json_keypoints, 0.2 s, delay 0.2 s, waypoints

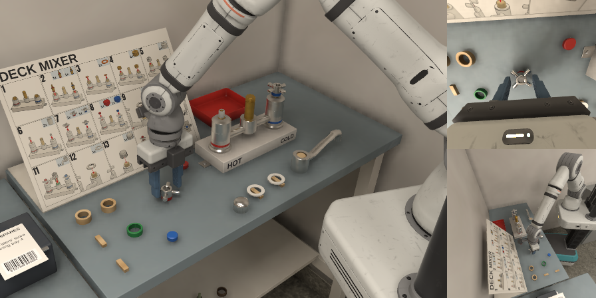R 396 446 34, -1 0 -100, 43 -90 0, 46. Camera -453 610 725, 78 -27 -57, -29 -95 4
{"arm": {"points": [396.3, 445.7, 154.2, 381.5, 475.5, 34.3, 409.7, 415.6, 34.2]}}

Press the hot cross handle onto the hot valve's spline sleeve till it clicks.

{"arm": {"points": [396.2, 445.5, 142.7, 381.0, 475.1, 22.7, 410.0, 415.6, 22.6]}}
